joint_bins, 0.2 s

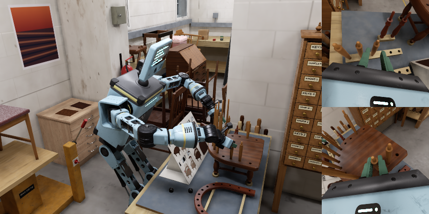R joints 116 34 -89 64 -59 44 -40, 728 -145 1021, 45 68 -58, 84 -55 0, 16. L joints 116 76 -108 111 -125 26 35, 574 361 897, 71 -28 -64, -36 -93 0, 30. Torso joints 408. Base. Camera 890 -1379 1755, -40 83 -39, 91 42 -2

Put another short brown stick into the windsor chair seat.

127 128 128 128 128 127 127 1 128 128 128 128 128 128 128 70 128 128 128 128
